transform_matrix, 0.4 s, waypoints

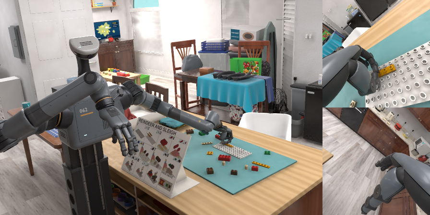R 493 -106 408, 0 0 -100, 100 0 0, 96, tips 17 -13 122, 29 106 123, 6 107 125, -18 107 121. L 174 774 23, 0 2 -100, 10 -100 -2, 0, tips 17 -40 106, 24 -50 106, 6 -44 69, -13 -41 61. Base. Camera 1423 -634 862, -76 57 -30, 62 78 -8
right matrix: 0.000 1.000 0.002 0.493 1.000 0.000 0.004 -0.106 0.004 0.002 -1.000 0.408; gripper: 0.096; thumb: 0.017 -0.013 0.122; index: 0.029 0.106 0.123; middle: 0.006 0.107 0.125; ring: -0.018 0.107 0.121
left matrix: 0.995 0.096 0.003 0.174 0.096 -0.995 0.021 0.774 0.005 -0.020 -1.000 0.023; gripper: 0.000; thumb: 0.017 -0.040 0.106; index: 0.024 -0.050 0.106; middle: 0.006 -0.044 0.069; ring: -0.013 -0.041 0.061
base: 0.000 0.000 0.000

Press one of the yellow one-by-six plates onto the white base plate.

right matrix: 0.000 1.000 0.000 0.495 1.000 0.000 0.000 -0.102 0.000 0.000 -1.000 0.408
left matrix: 0.995 0.096 -0.007 0.174 0.096 -0.995 0.002 0.772 -0.007 -0.003 -1.000 0.008; thumb: 0.018 -0.046 0.104; index: 0.023 -0.043 0.104; middle: 0.006 -0.044 0.064; ring: -0.013 -0.042 0.057
